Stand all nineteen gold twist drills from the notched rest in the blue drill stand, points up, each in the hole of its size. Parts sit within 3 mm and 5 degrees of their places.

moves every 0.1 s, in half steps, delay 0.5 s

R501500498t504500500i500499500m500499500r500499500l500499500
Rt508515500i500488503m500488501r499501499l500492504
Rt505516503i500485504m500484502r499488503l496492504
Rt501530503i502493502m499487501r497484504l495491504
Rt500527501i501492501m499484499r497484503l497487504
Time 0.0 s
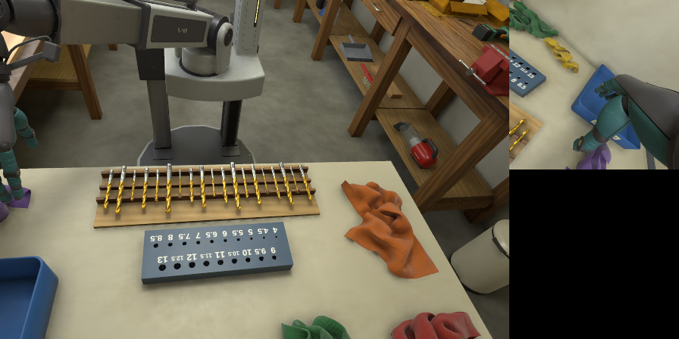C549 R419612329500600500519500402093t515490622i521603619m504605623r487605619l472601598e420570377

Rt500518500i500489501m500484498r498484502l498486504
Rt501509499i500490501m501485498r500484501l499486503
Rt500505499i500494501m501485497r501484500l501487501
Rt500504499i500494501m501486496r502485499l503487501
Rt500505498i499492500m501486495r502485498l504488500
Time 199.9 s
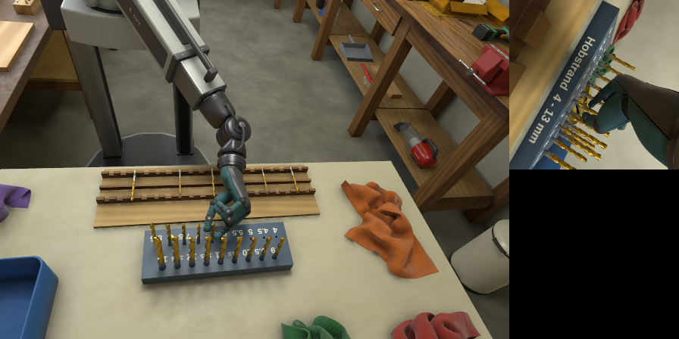C549 R498652329441530425580509441000t521535622i520563623m506529574r491526581l483528571e489619397

hold
R506496500
R518492503503500499500
R528484511510496497500
R530476518519492495500
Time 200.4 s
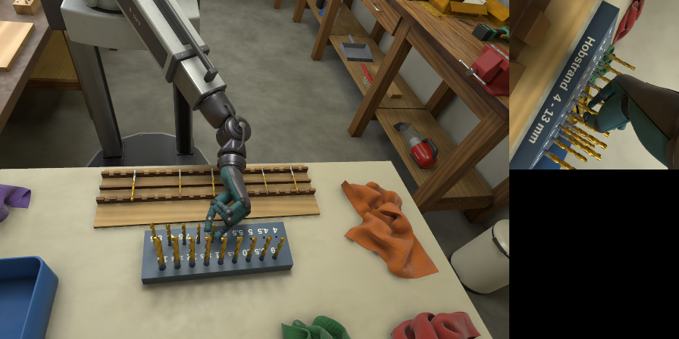C549 R498652329441530425580509441000t520536623i521561623m506529574r491526581l483528571e489619397

R506474517527490491500
R478478513532488489500
R456484502534486490500
R446490494536484490500
R441494492537484488500
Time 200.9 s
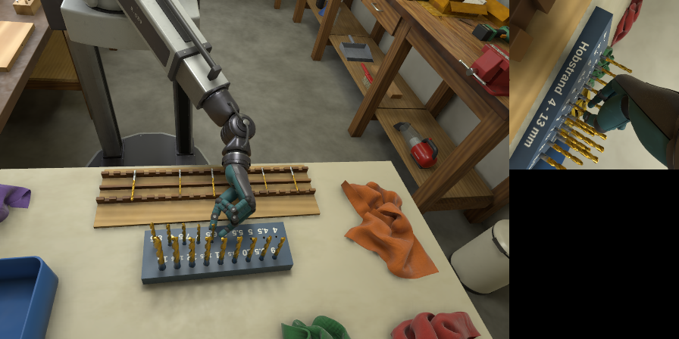C549 R501650330442533426581510442000t520536623i521561623m506529574r491526581l483528571e492616398

R438496493537486488500
R434498494537486488500
R432502498537486488500
R430502503534486490500
R428502509536486490500
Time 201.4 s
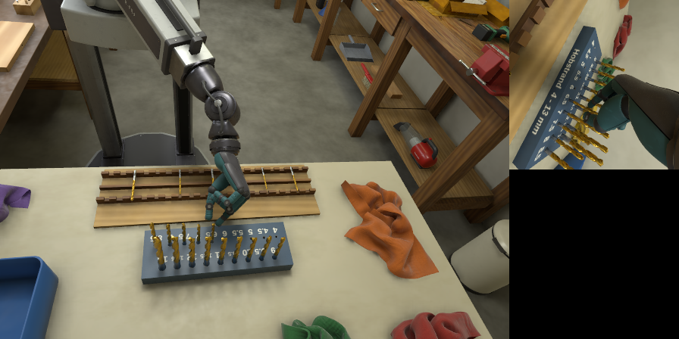C549 R496646333453557432587518455000t520536623i521561623m506529574r491526581l483528571e480601395

R427504512537484488500
R426506519537484488500
R426510525536486490500
R428510530536486490500
R430514537538486491500
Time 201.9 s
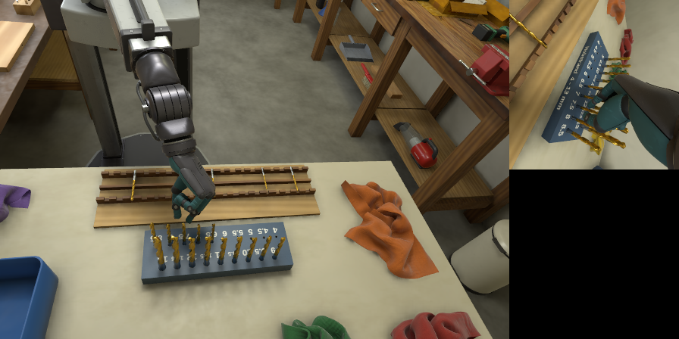C549 R480646333468580449594521473000t520536623i521561623m506529574r491526581l483528571e459592384

R432516542538486491500
R439522547538486491500
R449526549538486491500
R463532546538486491500
R477534538538486491500
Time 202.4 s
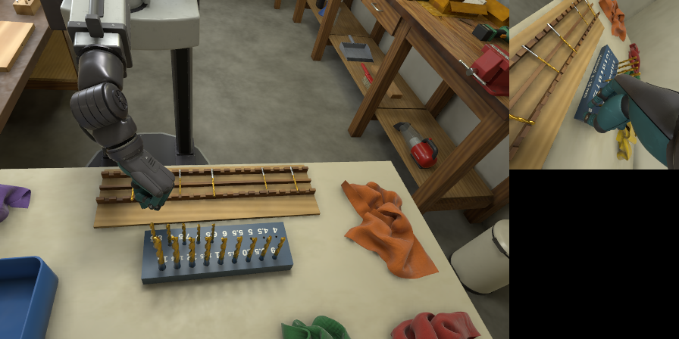C549 R462648340482595473598516492000t520536623i521561623m506529574r491526581l483528571e439590375

R488528525533488493500
R496520516526490495500
hold
hold
hold
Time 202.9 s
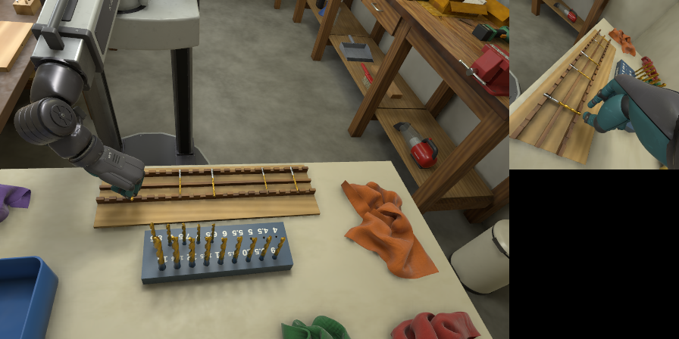C549 R448654353493600503599506508000t520536623i521561623m506529574r491526581l483528571e423595369

R498502499502500501500
hold
hold
R500506500
R502512501
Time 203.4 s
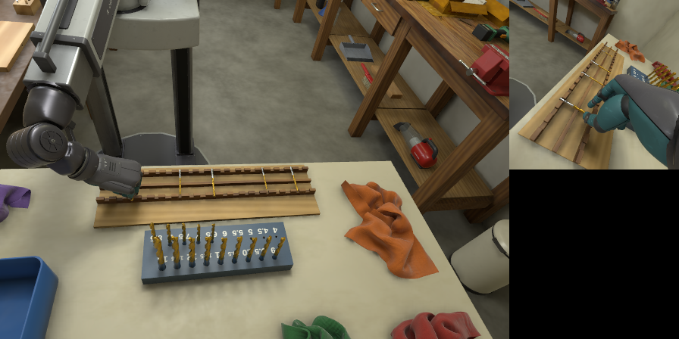C549 R447658357497598519599500516000t520536623i521561623m506529574r491526581l483528571e421602363

R502522501
R502526501
R500524500
R500516500
hold
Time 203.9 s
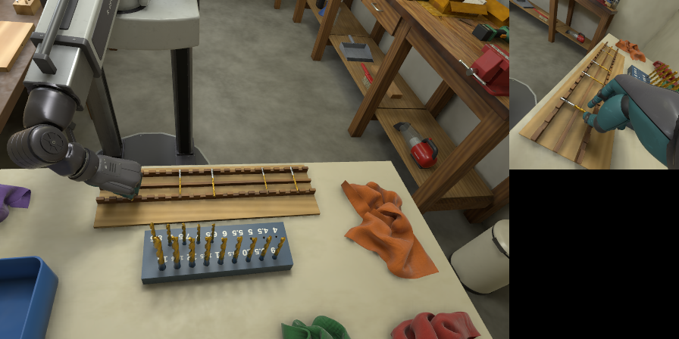C549 R447659358497598520599500516000t520536623i521561623m506529574r491526581l483528571e421602363

hold
hold
Rt500505499i500494499
hold
Ri500494498
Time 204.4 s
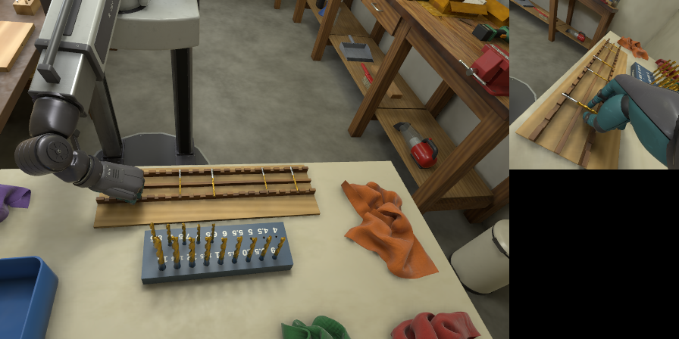C549 R447664358497598520599500516000t520536623i521561623m506529574r491526581l483528571e422607363

Rt500504499i499495499
Rt500506498i499494498
Rt500508498i499497500
Rt502509497i500496499
Rt502510497i500496499
Ri500494499
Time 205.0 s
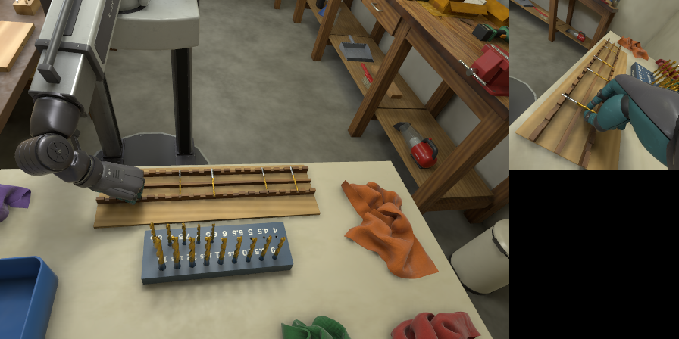C549 R447664358497598520599500516000t520539622i522557622m506529574r491526581l483528571e422607363

hold
hold
R499500497
R497498497
R498496499
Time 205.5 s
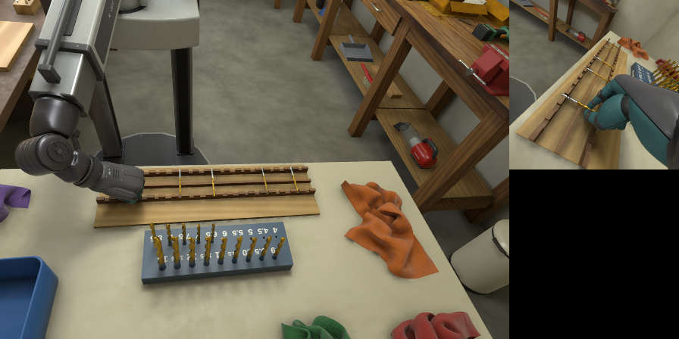C549 R447664358497598520599500516000t520541622i521558622m506529574r491526581l483528571e422607363

R498492499
R498486499
R499480497
R501474498
R500474500
R500484500
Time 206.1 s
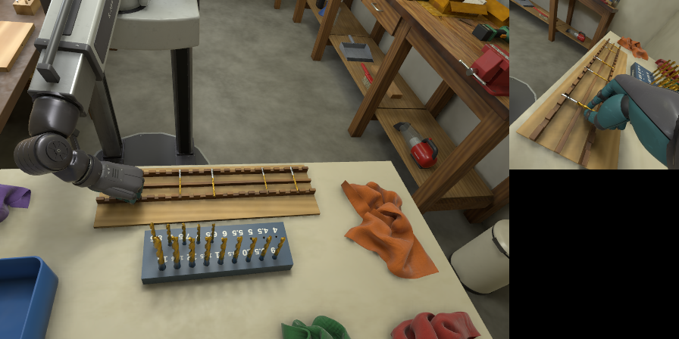C549 R447663358497598520599500516000t520541622i521558622m506529574r491526581l483528571e421607363

hold
hold
hold
R501490492490504503500
R508480486481508505500
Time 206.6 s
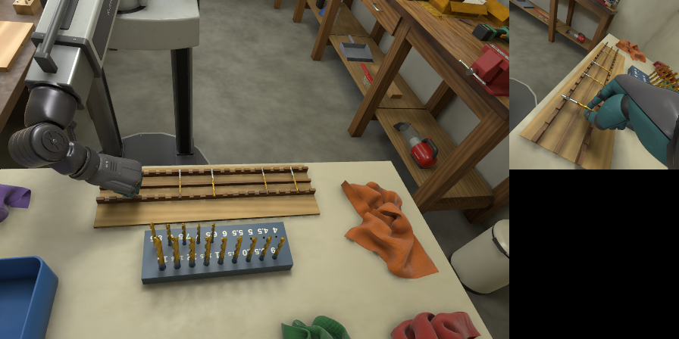C549 R447658358497598520599500516000t520541622i521558622m506529574r491526581l483528571e421602364

R528470478473512509500
R548468469469514509500
R563470460465514508500
R568474458464514510500
R574478458464516510500
R578480459462516509500
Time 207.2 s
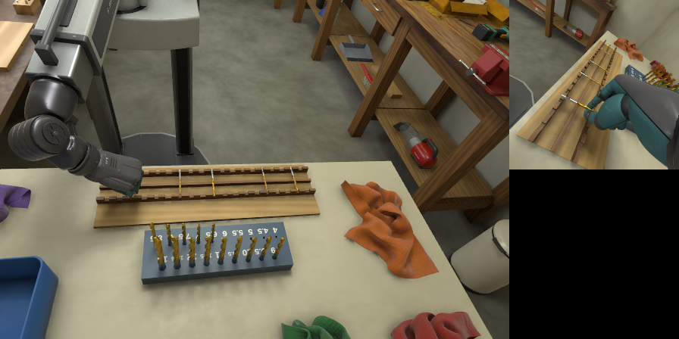C549 R447656357496599516599502514000t520541622i521558622m506529574r491526581l483528571e422598366

R579480462463514507500
R579482466465514508500
R580484471462514509500
R578484476462514509500
R577486483462516509500
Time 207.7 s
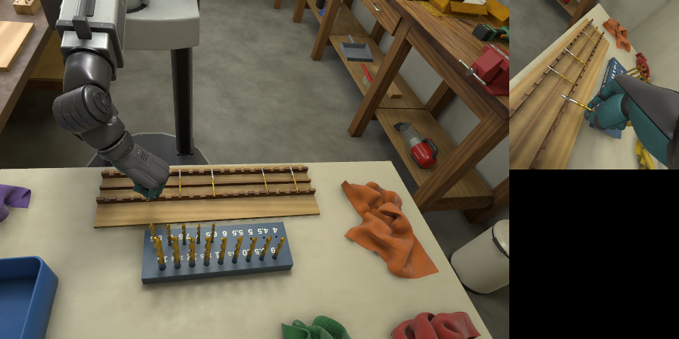C549 R463648346486598485599514498000t520541622i521558622m506529574r491526581l483528571e438589374

R576486486463516507500
R571488489464514510500
R566490491464514510500
R561490491462514509500
R554492493465514508500
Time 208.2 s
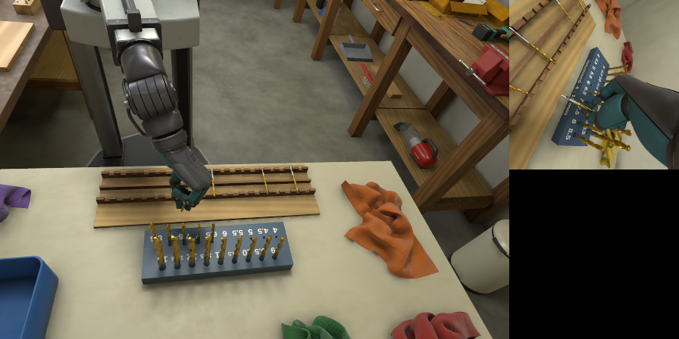C549 R483643337474587458596519479000t520542622i521558622m506529574r491526581l483528571e459588383

R547494488464514510500
R540496485464514510500
R525500484464514510500
R514504486464514510500
R502506490469512507500
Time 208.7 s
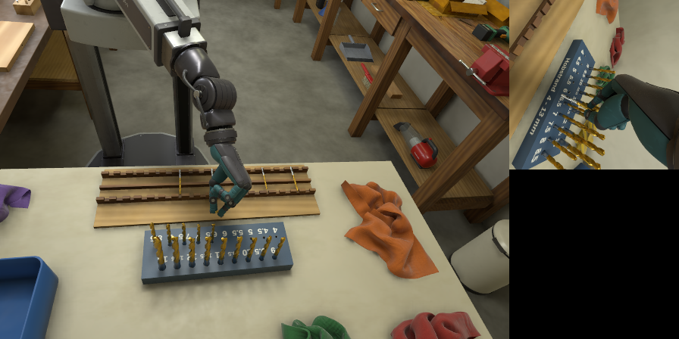C549 R500639333459567437590518460000t520542622i521558622m506529574r491526581l483528571e480592392

R496504494476508506500
R495502496486504503500
hold
R497500497
hold
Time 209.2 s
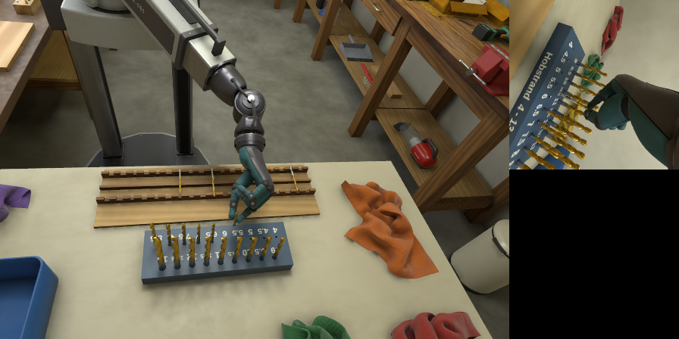C549 R509638330446541426583510445000t520542622i521558622m506529574r491526581l483528571e495603397

hold
hold
R492506499496500500500
R487512499489500500500
R485520501485500501500
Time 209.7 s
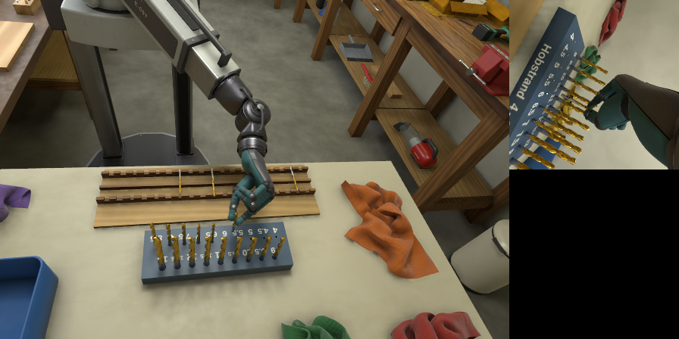C549 R508638329442530424580506441000t520542622i521558622m506529574r491526581l483528571e497609399

R487528501482500502500
R489530500487500501500
R494528498
R497520497498502499500
R499512497
hold
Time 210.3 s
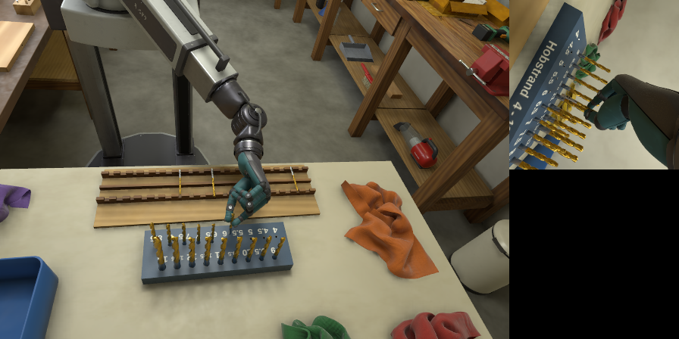C549 R507640330442527423581503441000t520542622i521558622m506529574r491526581l483528571e496613400

hold
hold
R498506499
R498514499498500499500
R498520499
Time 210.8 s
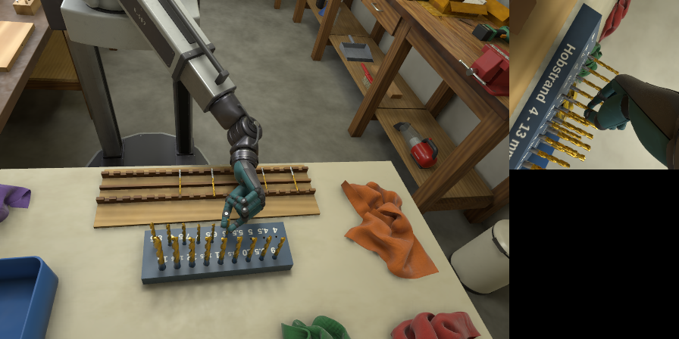C549 R505646330442520421580498440000t520542622i521558622m506529574r491526581l483528571e496621400

R496522499
R497518497501500498500
R499512497
R499506497
R498502499
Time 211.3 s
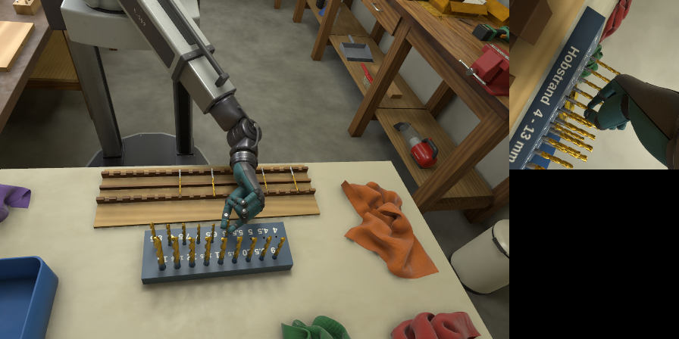C549 R505648330442519421580498440000t520542622i521558622m506529574r491526581l483528571e496623400

hold
hold
Rt501496500i500503501
Rt502494500i500504501
Rt503494500i500504501
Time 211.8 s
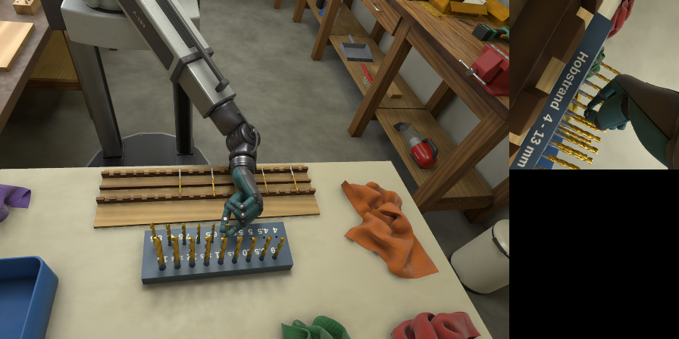C549 R505651330442520421580497440000t520542622i521558622m506529574r491526581l483528571e496626400

Rt501497500
Rt499500500i499500500
Rt498501500i500499500
Rt498501500i500499500
Rt498501500
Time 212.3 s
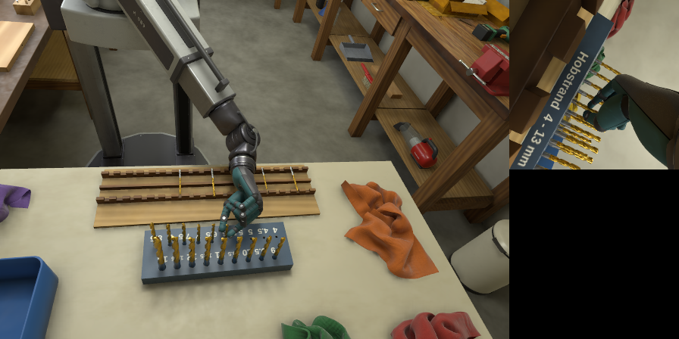C549 R505652330442520421580497440000t522538622i521561623m506529574r491526581l483528571e495626400

hold
hold
R502498501
R507494503503500499500
R514490508510496497500
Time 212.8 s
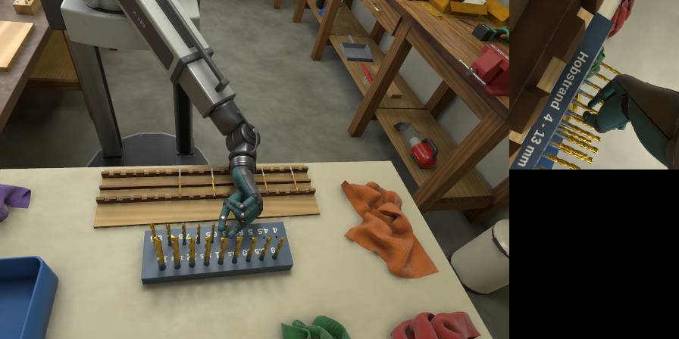C549 R505651330442520421580497440000t521537622i521562623m506529574r491526581l483528571e495626400

R517484513521492495500
R511480517531488493500
R501480520535486492500
R490486520536486490500
R484490520538486491500
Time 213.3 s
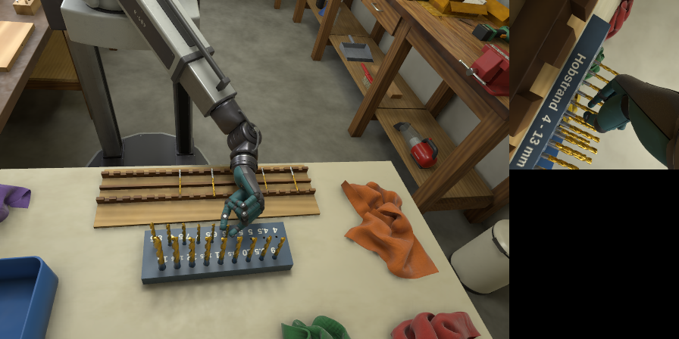C549 R506651331442521421580497440000t520537622i521562623m506529574r491526581l483528571e496625401

R484494520538486491500
R481498521538486491500
R483500521538486491500
R483502521538486489500
R483502521538486489500
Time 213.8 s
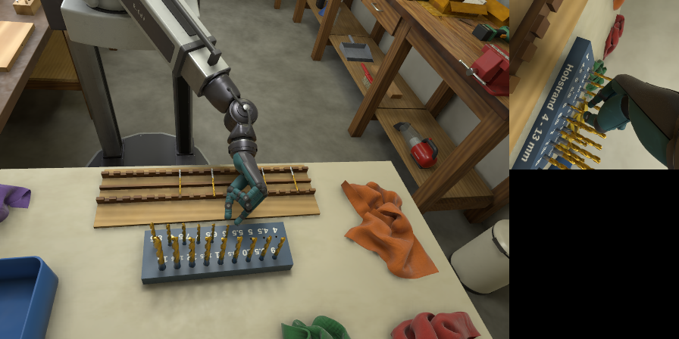C549 R507648336453546425586508450000t520537622i521562623m506529574r491526581l483528571e491611402

R482504523540486492500
R484506524540486492500
R484508526540486492500
R483508528540486490500
R483510528540486490500
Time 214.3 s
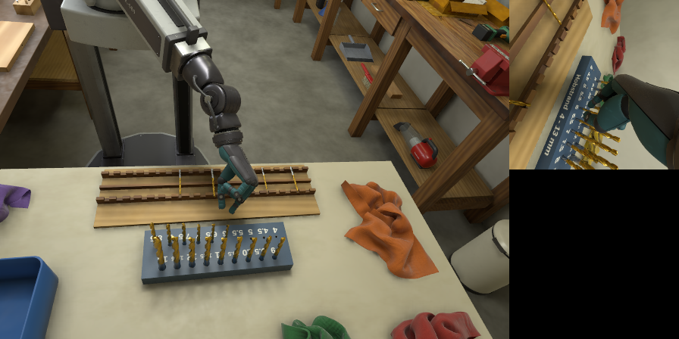C549 R504648342464570438592514464000t520537622i521562623m506529574r491526581l483528571e480598398

R483510528540484490500
R484512530540484492500
R483514532540486492500
R484518530540486492500
R487520529540486492500
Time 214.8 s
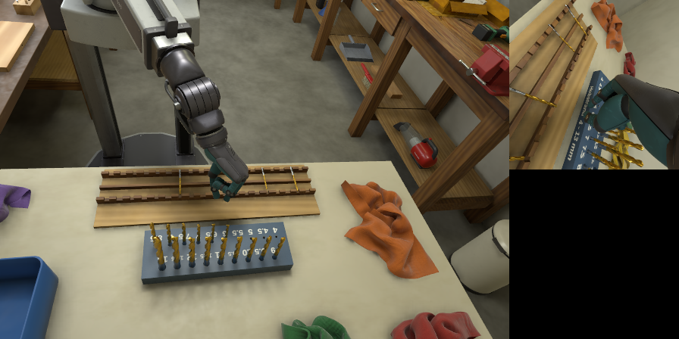C549 R501650350477590462597516481000t520537622i521562623m506529574r491526581l483528571e472593391

R487522527542486492500
R490522522542486492500
R491522513539486494500
R493518506533488493500
R495514502526490495500
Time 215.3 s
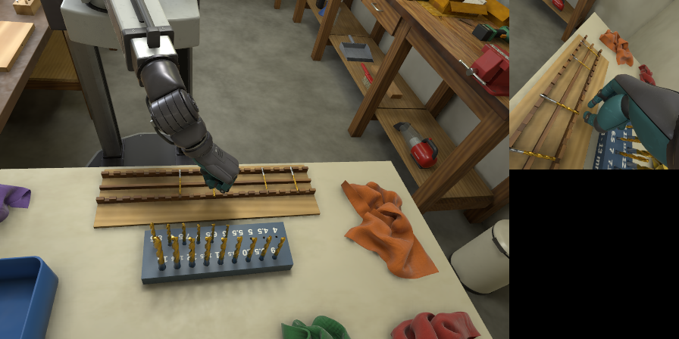C549 R497654360490599495599510500000t520537622i521562623m506529574r491526581l483528571e465594381

hold
R498502499506498500500
hold
R498500499
hold
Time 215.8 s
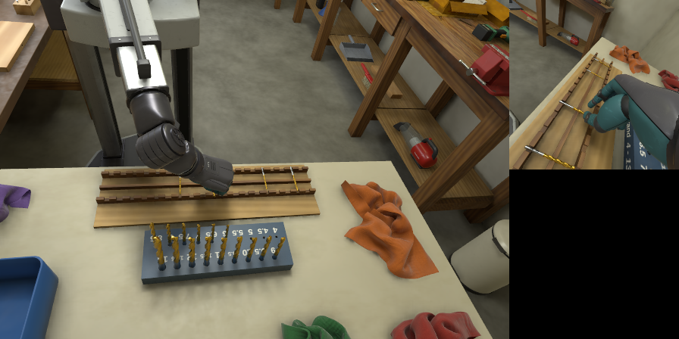C549 R496658365496597525599501514000t520537622i521562623m506529574r491526581l483528571e462602368

R497506497
R498512495
R499518497
R499522497
R498520499
R499514497
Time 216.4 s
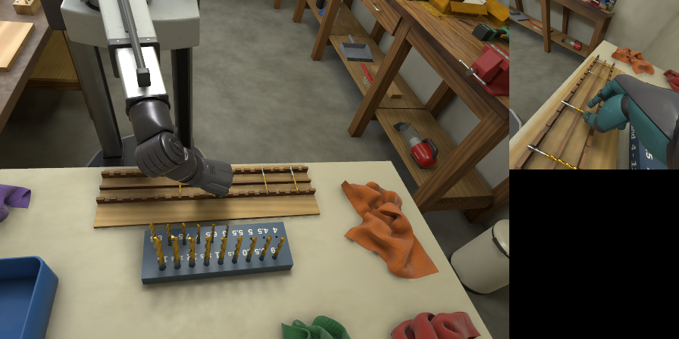C549 R495659366495596529599500516000t520537622i521562623m506529574r491526581l483528571e462604365

hold
hold
hold
Rt500504500i500494499
hold
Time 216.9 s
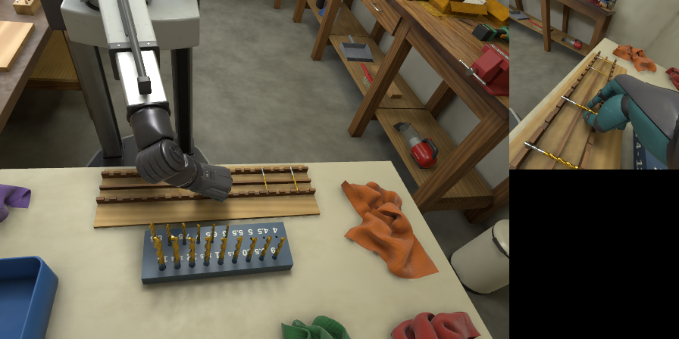C549 R495663365495596529599500516000t520537622i521562623m506529574r491526581l483528571e462608364

Ri500494499
Rt500503499i500495499
R498500499t500504498i500495498
Ri499495498
Rt501505498
Rt502506498i499498500
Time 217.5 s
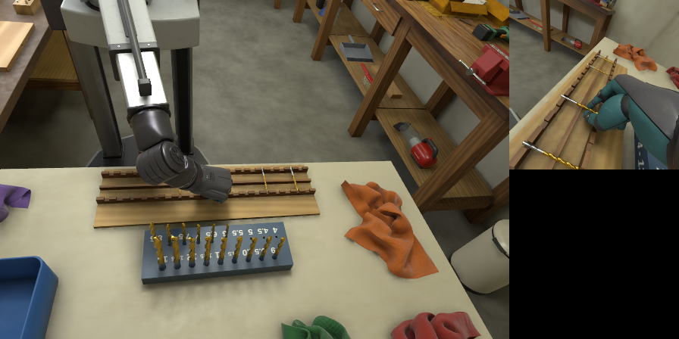C549 R495664365495596529599500516000t520539622i521559622m506529574r491526581l483528571e462609364

Rt502508497
hold
hold
hold
hold
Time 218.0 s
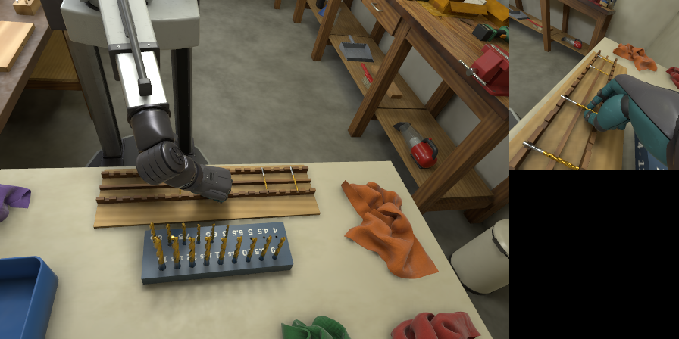C549 R495664365495596529599500516000t520539622i521556621m506529574r491526581l483528571e462609364

R497496497
R497492497
R498484499
R500480500
R498476499
R498474499
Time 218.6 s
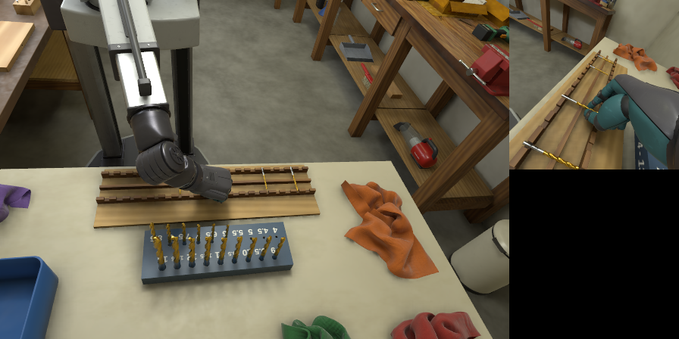C549 R495664365495596529599500516000t520542621i521558622m506529574r491526581l483528571e462609364

R498482499
hold
hold
R499494497492504503500
R500488494483508506500
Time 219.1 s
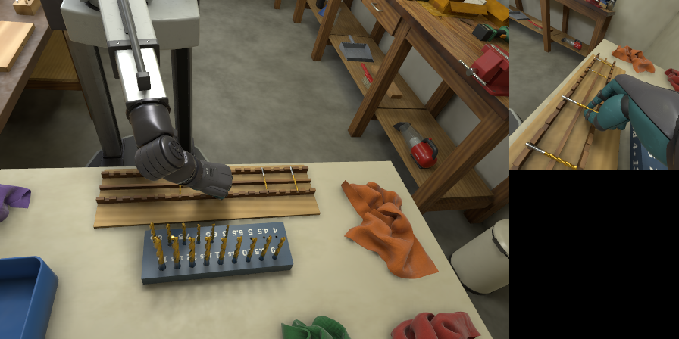C549 R495660365495596529599500516000t520542621i521558622m506529574r491526581l483528571e462605365

R503484486474510507500
R506482479467512507500
R508480473465514508500
R512482470464514510500
R512482470464514510500
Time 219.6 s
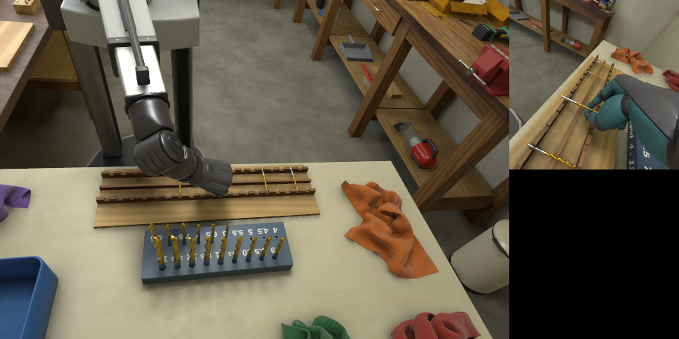C549 R495658365495596527599501515000t520542621i521558622m506529574r491526581l483528571e462602366

R513482471467514509500
R515484472467514509500
R517484472465512508500
R517482472464512510500
R517482472464514510500
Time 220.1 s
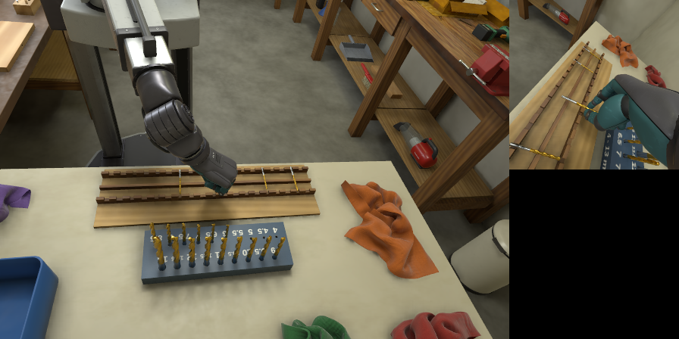C549 R497653359489599501599511502000t520542621i521558622m506529574r491526581l483528571e465594376

R519484473465514508500
R521484474465514508500
R521484474465514508500
R523484474464514510500
R522484476466514510500
